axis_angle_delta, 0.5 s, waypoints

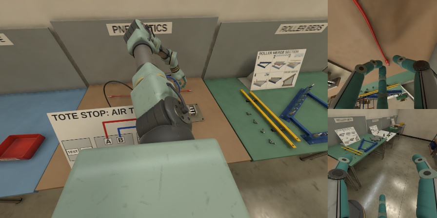R 316 -361 448, 83 43 -35, 29 -87 -40, 142, tips 0 -82 147, 71 41 147, -71 41 147. L 223 745 63, 41 2 -91, -12 99 -3, 19, tips 0 36 147, 7 -4 147, -8 -4 147. Base. Head 85 49. Camera 26 79 579, 6 65 -76, 100 -9 0

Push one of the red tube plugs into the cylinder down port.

right position: 1.0 -0.1 -0.3; rotation: 0.64 0.77 -0.08 0.2
left position: 0.7 -0.1 -0.1; rotation: -0.23 0.95 0.19 0.1; gripper: 1.9; thumb: 0.0 0.0 0.0; index: -0.1 0.0 0.0; middle: 0.0 0.0 0.0
base: 6.1 -0.7 0.0
